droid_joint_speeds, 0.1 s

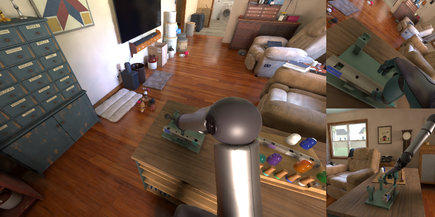R joints -37 38 -1 102 -65 26 98, 532 266 124, 0 -2 -100, 100 -8 0, 49, tips 15 15 124, 24 79 125, 6 79 125, -10 41 66, -21 40 59. Torso joints 686. Base. Camera 17 190 796, 66 30 -69, 41 -91 0

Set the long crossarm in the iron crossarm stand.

[0.51, -0.22, 0.01, 0.15, 0.15, -0.26, -0.56, 0.49, 0.000, 0.000, 0.000, 0.000, 0.000, 0.000, 0.000, 0.000, 0.000, 0.000, 0.000, 0.000, -0.004, -0.011, 0.008, 0.000, 0.000, 0.000, 0.00]
